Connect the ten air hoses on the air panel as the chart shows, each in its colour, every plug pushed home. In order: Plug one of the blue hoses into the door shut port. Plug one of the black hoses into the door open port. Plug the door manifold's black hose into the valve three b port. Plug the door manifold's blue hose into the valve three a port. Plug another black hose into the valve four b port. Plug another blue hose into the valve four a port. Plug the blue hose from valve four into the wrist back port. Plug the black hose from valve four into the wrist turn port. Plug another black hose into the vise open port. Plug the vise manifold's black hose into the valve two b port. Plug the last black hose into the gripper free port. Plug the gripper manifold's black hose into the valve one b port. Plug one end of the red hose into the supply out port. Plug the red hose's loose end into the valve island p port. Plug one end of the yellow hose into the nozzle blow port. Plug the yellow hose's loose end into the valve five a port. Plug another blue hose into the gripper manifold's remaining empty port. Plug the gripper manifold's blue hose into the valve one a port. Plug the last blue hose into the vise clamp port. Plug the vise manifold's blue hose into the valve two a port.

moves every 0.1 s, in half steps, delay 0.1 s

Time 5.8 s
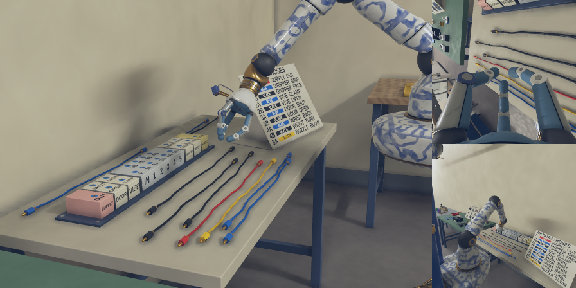C516 R502591590451571449549571551020t500482646i515509647m485509647e593492624

E476535
E475537
hold
hold
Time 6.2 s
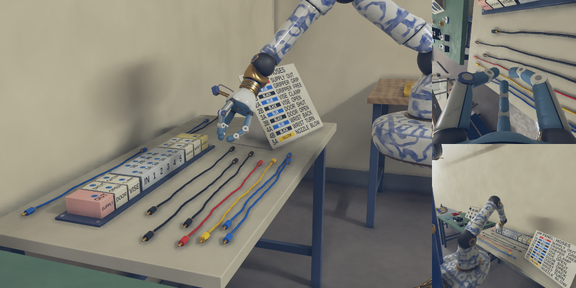C516 R502591590451571449549571551020t500482646i515509647m485509647e593492624

hold
hold
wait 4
B503502500
B508505500
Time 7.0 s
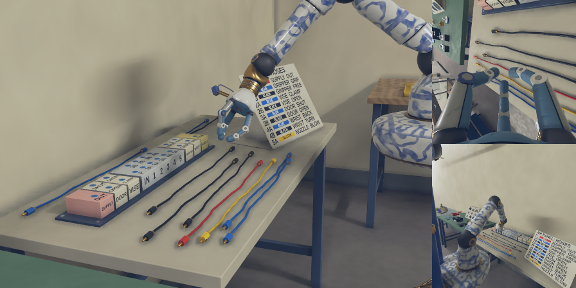C516 R502591590451571449549571551020t500482646i515509647m485509647e593492624

B512507500
B515509500
B518512500
B523514501
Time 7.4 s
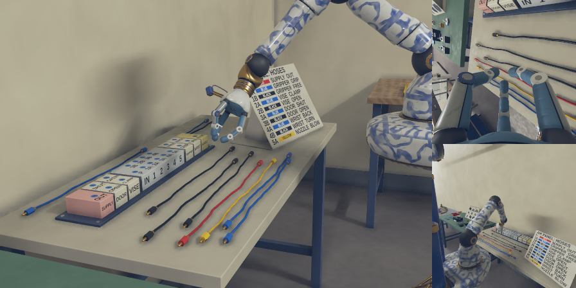C516 R497591589451571449549571551020t500482646i515509647m485509647e588492623

B527516501
B530518500
B532520500
B535522501
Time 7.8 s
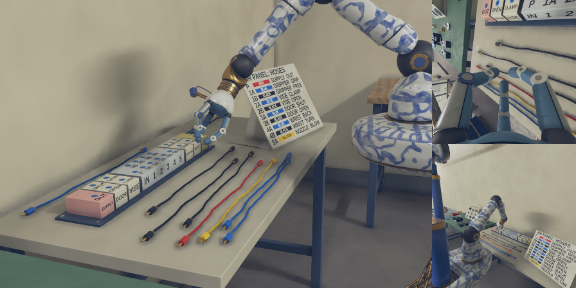C516 R484591585451571449549571551020t500482646i515509647m485509647e575492619

B537524501
B539524500
B541525500
B543527501
